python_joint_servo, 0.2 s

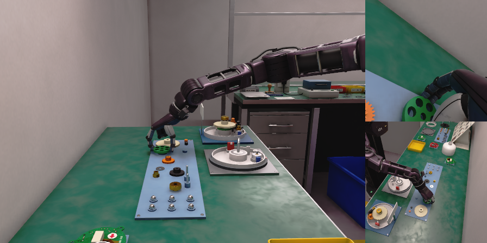R joints 78 41 -95 63 62 -44 43, 657 -275 24, 0 0 -100, 99 -12 0, 49, tips 13 9 104, 20 70 106, 5 71 105, -9 34 48, -18 34 43. Torso joints 599. Base. Camera 445 591 332, 16 -96 -24, -99 -16 -1
arm.servo_j([1.357, 0.718, -1.653, 1.095, 1.088, -0.769, 0.747])
arm.gripper.move(0.049)
arm.move_thumb(0.013, 0.009, 0.104)
arm.move_index(0.020, 0.070, 0.106)
arm.move_middle(0.005, 0.071, 0.105)
arm.move_ring(-0.009, 0.034, 0.048)
arm.move_little(-0.018, 0.034, 0.043)
torso.move(0.599)
base.move(0.000, 0.000, 0.000)

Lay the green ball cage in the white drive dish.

arm.servo_j([1.393, 0.769, -1.642, 1.191, 1.091, -0.816, 0.744])
arm.gripper.move(0.034)
arm.move_thumb(0.013, 0.022, 0.103)
arm.move_index(0.019, 0.063, 0.105)
arm.move_middle(0.005, 0.065, 0.105)
arm.move_ring(-0.008, 0.035, 0.047)
arm.move_little(-0.018, 0.035, 0.043)
